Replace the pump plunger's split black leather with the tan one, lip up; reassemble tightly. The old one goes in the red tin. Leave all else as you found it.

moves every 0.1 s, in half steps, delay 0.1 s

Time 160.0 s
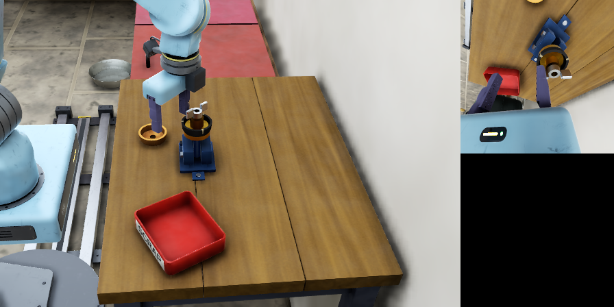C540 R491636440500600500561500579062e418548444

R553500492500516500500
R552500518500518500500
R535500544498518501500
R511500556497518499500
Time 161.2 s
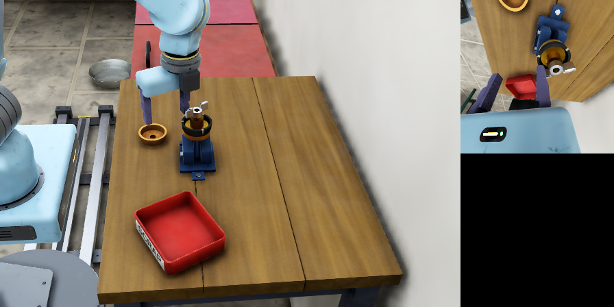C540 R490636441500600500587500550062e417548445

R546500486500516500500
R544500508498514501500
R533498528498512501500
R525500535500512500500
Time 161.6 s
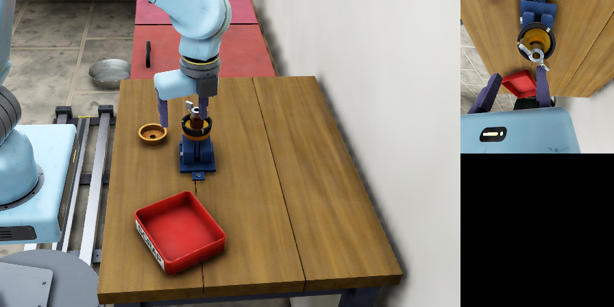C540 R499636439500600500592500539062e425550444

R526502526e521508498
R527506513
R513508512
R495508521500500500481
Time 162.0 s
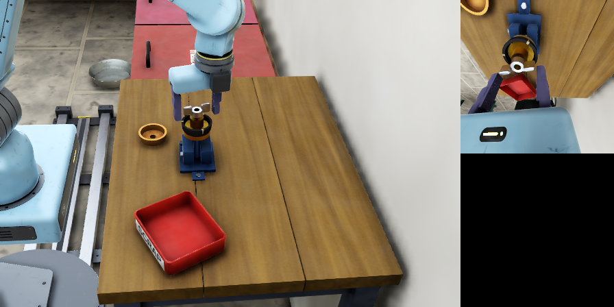C540 R505637444500600500594500535062e430552444

R489504515
R491502504
hold
hold
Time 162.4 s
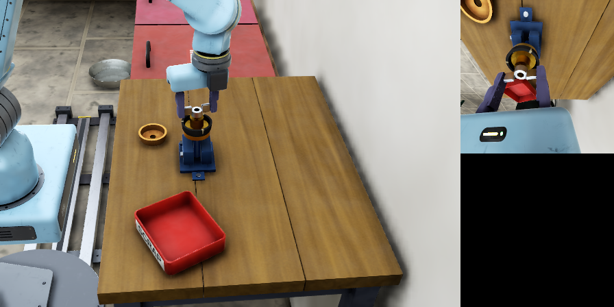C540 R503638446500600500594500535051e429551445

R498500501
hold
R498500501500500500490
hold
hold
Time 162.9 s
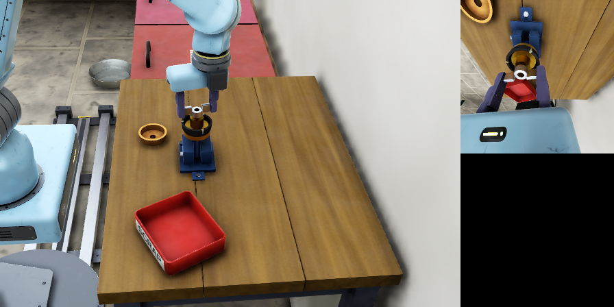C540 R503638446500600500594500535051e429551445

hold
hold
R497500503500488500500
R496500506502472499500
R493500509502454499500
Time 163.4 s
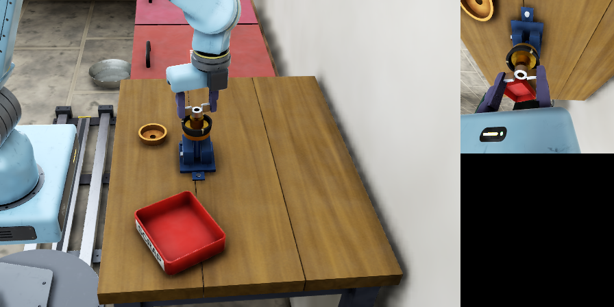C540 R503638446500600500591500541051e429551445

R491500510502442499500
R489500511502436499500
R487500510502436499500
R486500508502434499500
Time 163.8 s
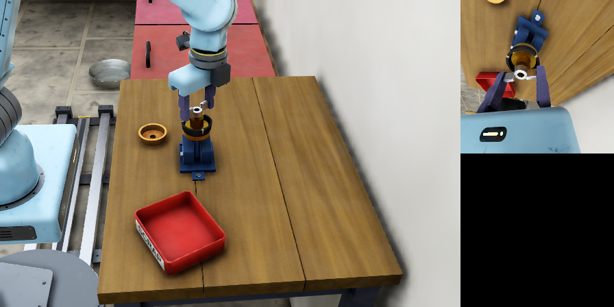C540 R501638449500600500566500575051e428551444

R483500507502434499500
R483500505502434499500
R482500503502436499500
R483500500503436501500
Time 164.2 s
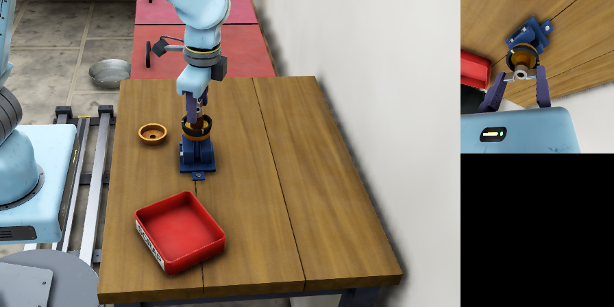C540 R499638450500600499523501597051e426550444

R482498498503436501500
R481496497503436501500
R483494494503436501500
R487496494503448501500
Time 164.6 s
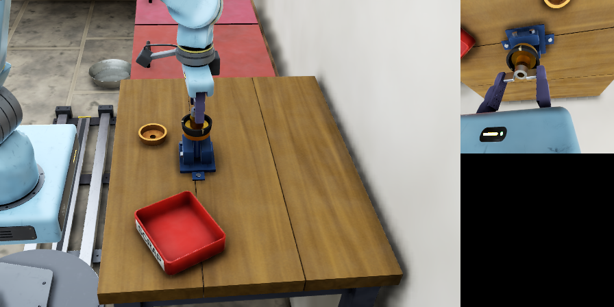C540 R495637450500600500475500597051e423549443

R490498496500464500500
R495498498500480500500
hold
hold
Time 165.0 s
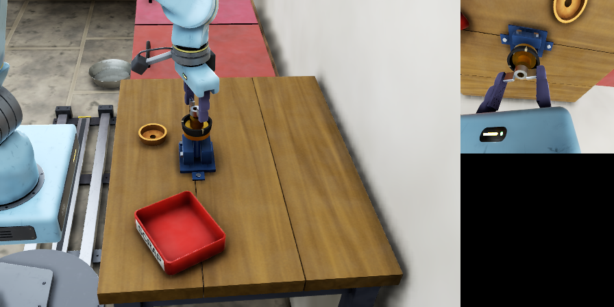C540 R494637449500600501454499589051e421549442

hold
R500492500
R501484502
R503474501500504500500
R504468505500510500500
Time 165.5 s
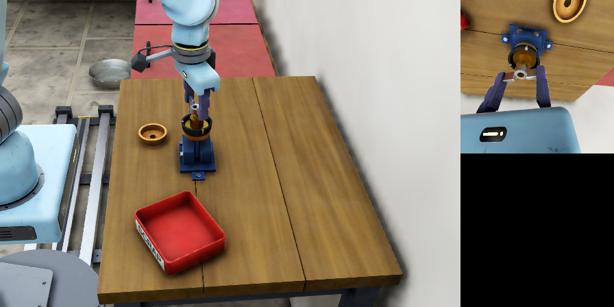C540 R494635450500600501454499589051e420549443

R511476513498526501500
R521490520498542501500
R529512529500560500500
R534524536500574500500
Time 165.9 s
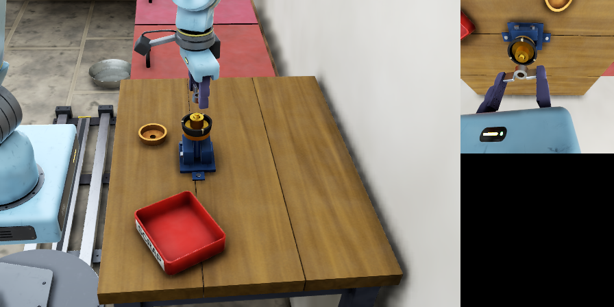C540 R496630452500600500471500596051e421549444

R540532540500580500500
R542534541500582500500
R540534540499582498500e550520512
R538534541500582500500
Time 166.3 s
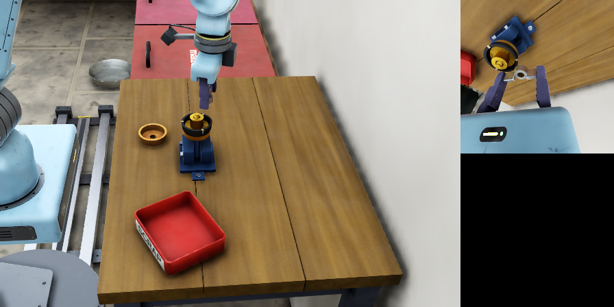C540 R504636460500600500528500596051e431552446

R536538537500584500500
R532544532500584500500
R525548525500582500500
R516554518500580500500
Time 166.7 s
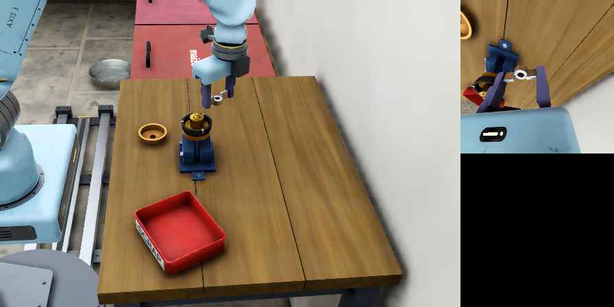C540 R512645468500600500579500561051e441557451

R511558511500570500500
R507556506500556500500
R503550503500540500500
R501540502500522500500
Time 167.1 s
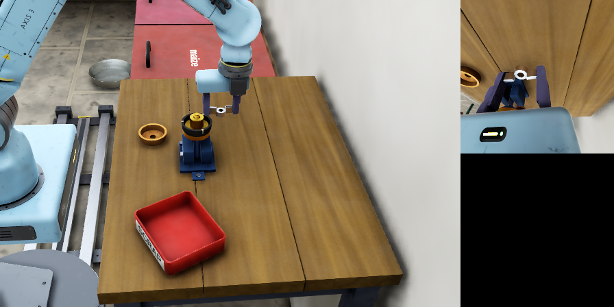C540 R515657471500600500599500514051e448561456

R500532500500510500500
R500522500
R498512501
R500506500
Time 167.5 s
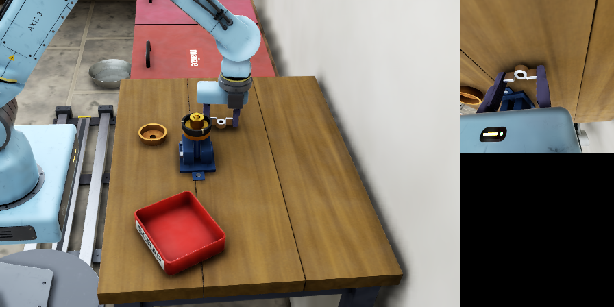C540 R515664471500600500600500503051e452564458

hold
hold
R504502500500500500512
R509500501
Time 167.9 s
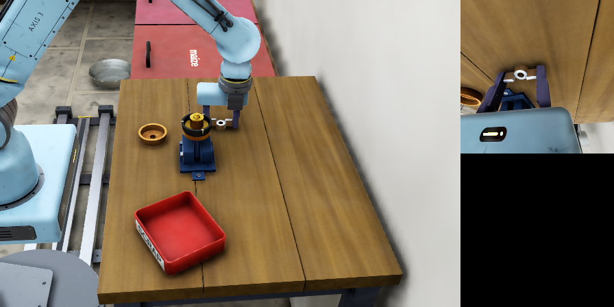C540 R515665471500600500600500503051e452564458

hold
hold
hold
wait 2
R500492500
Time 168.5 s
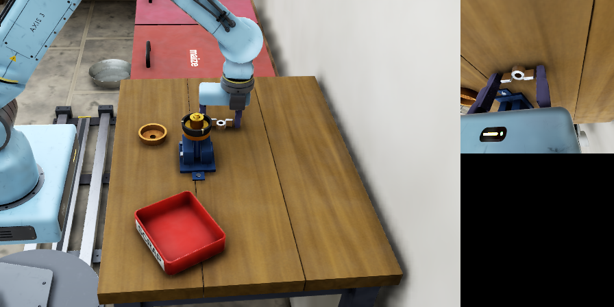C540 R516665471500600500600500503063e453565458

R500484500
R500470500
R500456500502504499500
R500442500506510500500
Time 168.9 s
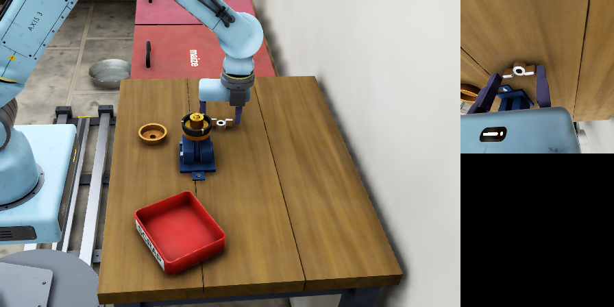C540 R516661471500600500600500503063e451563458

R499434498513518499477
R496432495521530498500
R492434490526540496500
R486446480530546495500
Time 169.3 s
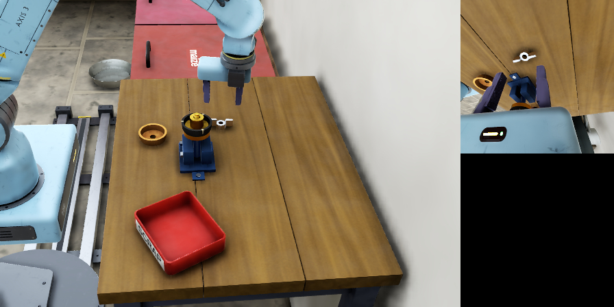C540 R516648471502600509599499489048e444559454

R479460468529548493500
R473476455530550488500
R468484446528550485500
R466490440528548483500
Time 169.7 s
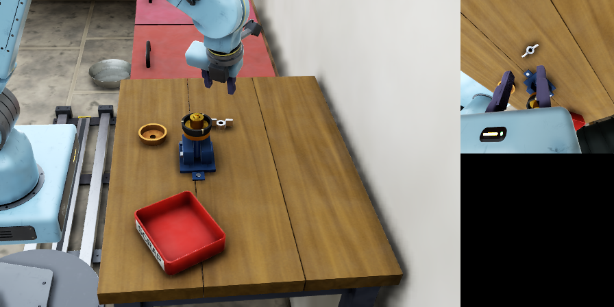C540 R511639464515595528589500454040e431552448

R466490440524548480500
R467490438523550478500
R468488440521548477500
R471488443517544478500
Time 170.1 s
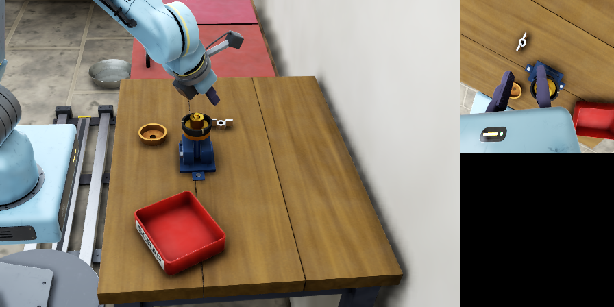C540 R504636451541584535566499425040e416547444

R475486452513538480500
R484490465509526484500
R492492480504516490500
R496496491
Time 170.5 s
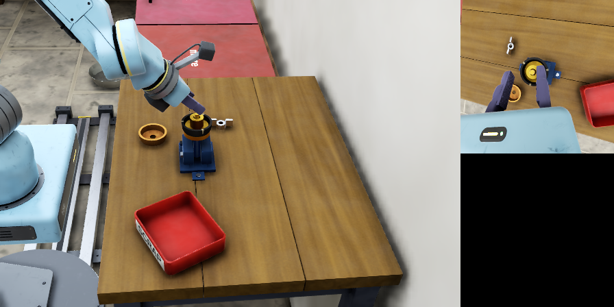C540 R498634441562573529543500410040e406546444

hold
hold
hold
hold
R503510503502500499500
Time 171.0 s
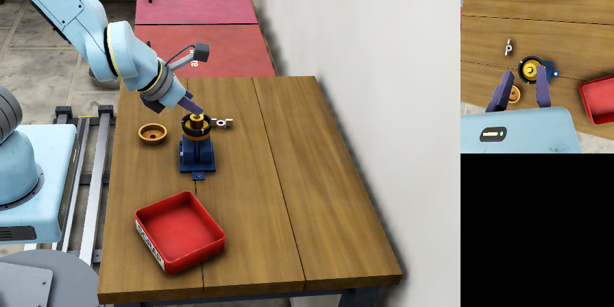C540 R498633439564572528540500408040e404545444

R506518504
R508528503
R506532504
R504528505
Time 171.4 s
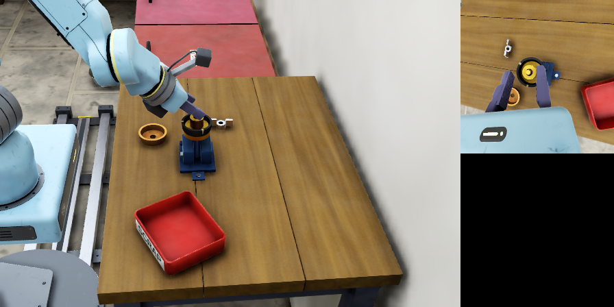C540 R499637440564571528540500408040e408546443

R500516504501500497480
R498508505
R498504505500500500500
R497500503
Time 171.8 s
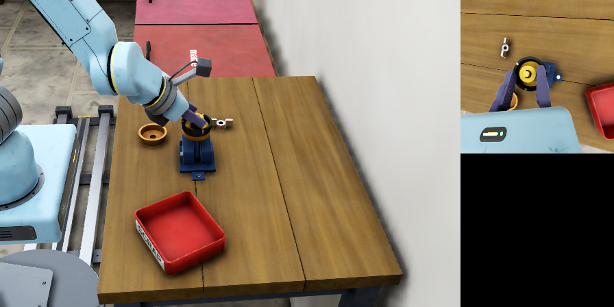C540 R499641441565571529540500408030e411546442

hold
hold
R500492500500500500493
R500484500
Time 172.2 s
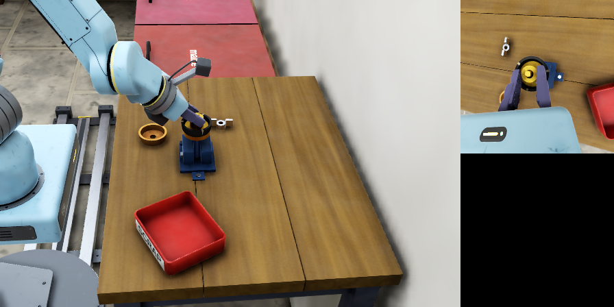C540 R499641441564571529540500408025e411546443

R500470500
R500458500
R496448501500498500500
R493450503500496500500
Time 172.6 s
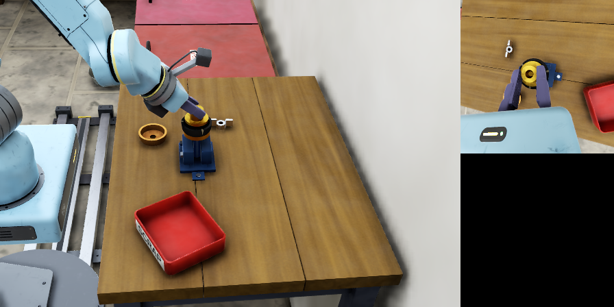C540 R499635441565571529540500408025e406546444

R488466509500490500504
R478488515500482500500
R468512521500472500500
R458528525500466500500
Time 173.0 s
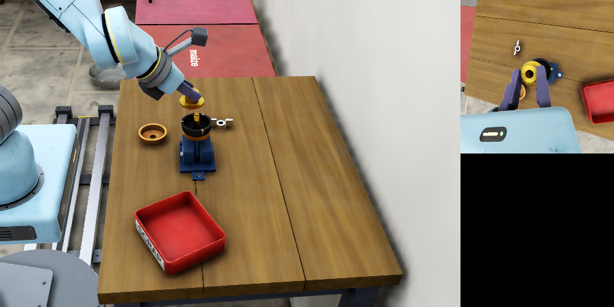C540 R496628443562571533547500412025e400545445

R455536528500466500500
R453538529501464502500
R453542529501462502500
R458542525502464499500
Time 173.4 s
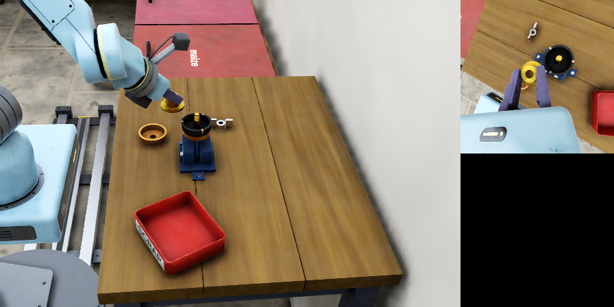C540 R486635449551571548568500427025e402545445

R461546522502464499500
R470550516500464500500
R479550513500468500500
R486544508500472500500
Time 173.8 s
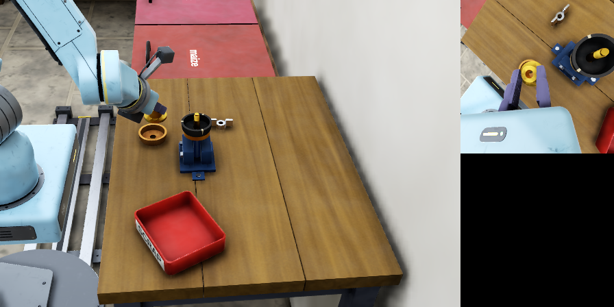C540 R478645454537571560586500448025e410546442

R491532504500480500500
R494520502500488500500
R496510501
hold
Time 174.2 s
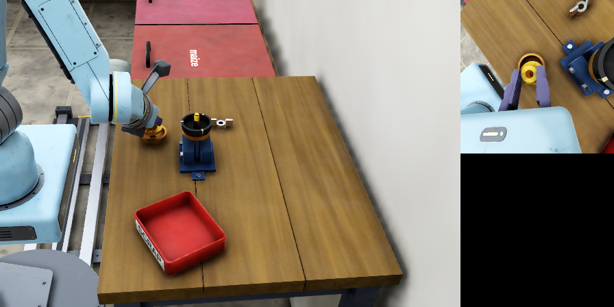C540 R476652455527571566593500462025e420549439

hold
hold
hold
R501504508
R502510516
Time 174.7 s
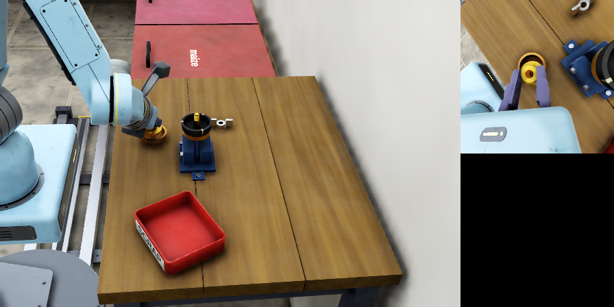C540 R476653456527571565593500462025e420549439

R503518518e516506492
R501522514
R500524506
R501524502
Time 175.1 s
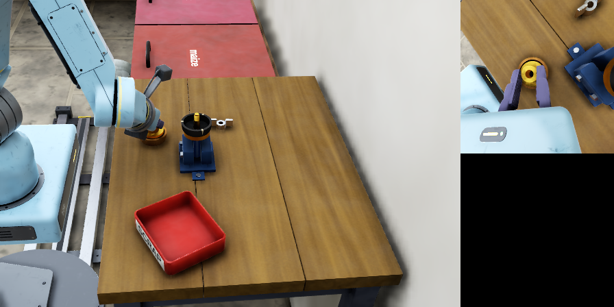C540 R476657459526571565593500463025e423550437

R500516500
R500510500501500502511
R502504499
R506502498
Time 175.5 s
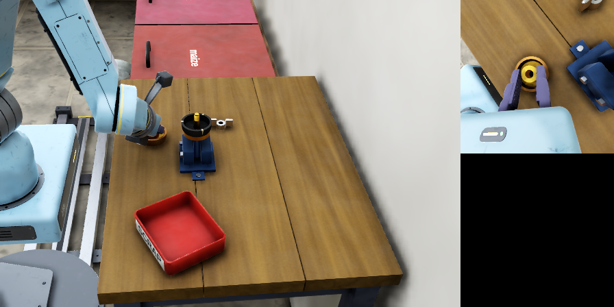C540 R476660459526571566593501463028e427551436

R504500499
hold
hold
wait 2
R500492500
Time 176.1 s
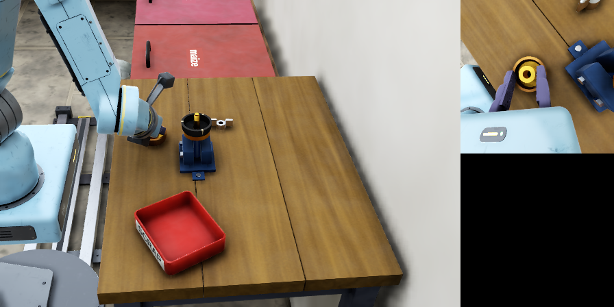C540 R477660459526571566593501463036e428552436

R500482500
R500468500
R501458497500502500500
R506450493500508500500
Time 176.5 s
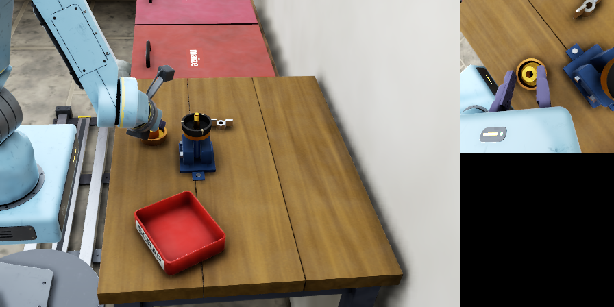C540 R477655459526571566593501462036e424550437

R513444489500516500536
R519446484502524499500
R525450477501532497500
R530456473501534497500
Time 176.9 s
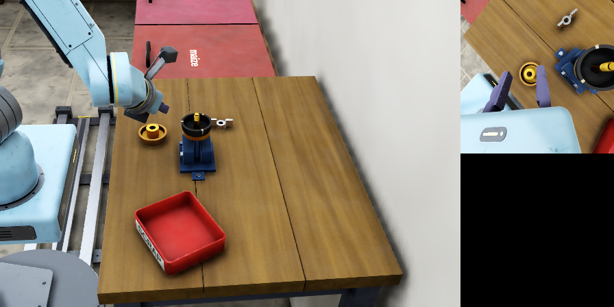C540 R480644456535570562586501450049e412547441

R531458470502536499500
R535470464504538499500
R538482461501538497500
R543494457501538497500
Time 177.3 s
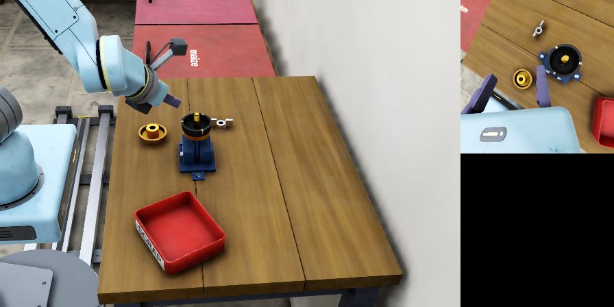C540 R488636448552569551569501428072e405545443

R543502457501536497500
R541506456501534497500
R533506463501528497500
R522504474499520498500
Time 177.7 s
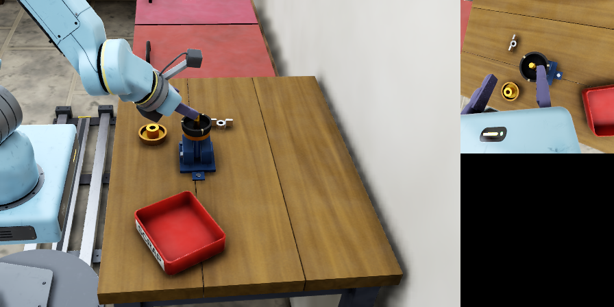C540 R496636439565567536548501412072e407546442

R516502485500512500500
R506500493500506500500
hold
hold
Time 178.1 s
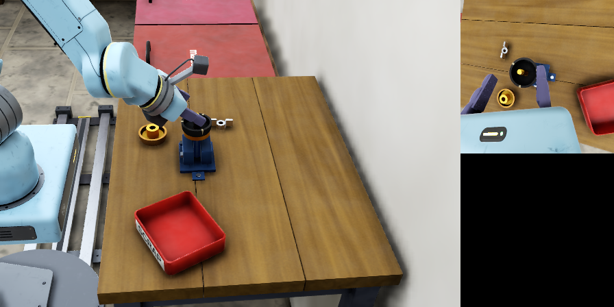C540 R499637436567567530541501409072e409546442

hold
hold
R503510501499500498500
R507520502
R508528503
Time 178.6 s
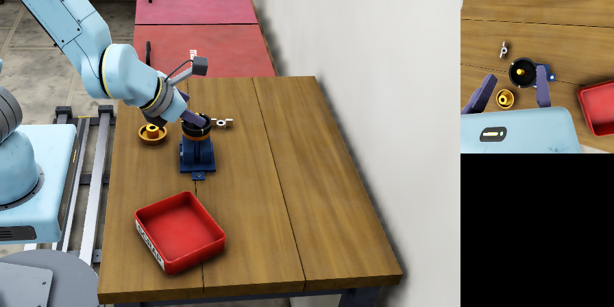C540 R499638436568567530541500409072e410546442

R506532504
R502528506
R500518504500502500477
R498508505
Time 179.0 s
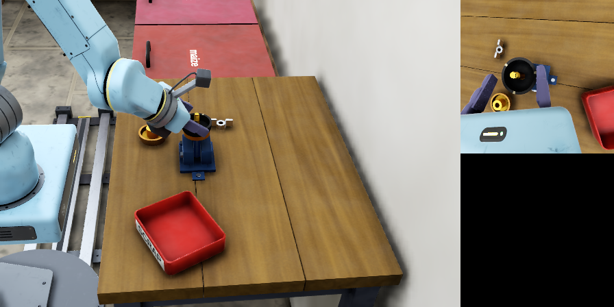C540 R501644437568567530540500409072e416548440

R498504505
hold
hold
hold
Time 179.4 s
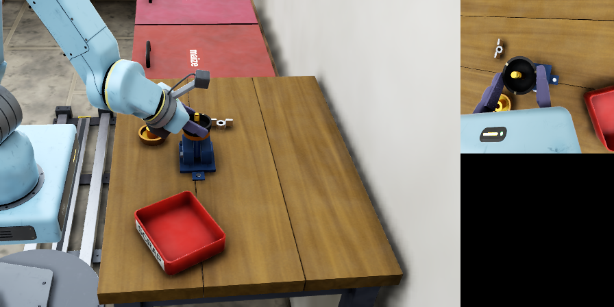C540 R500645438568567530540500408054e416548440

R500500500
hold
R500500500500500500495
hold
R500494500
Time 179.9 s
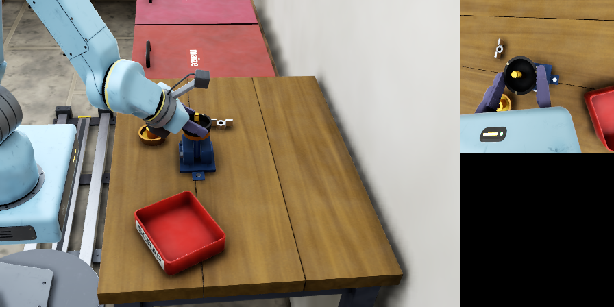C540 R500645438568567530540500408052e416548440

R500484500
R500470500
R499458498
R501448497
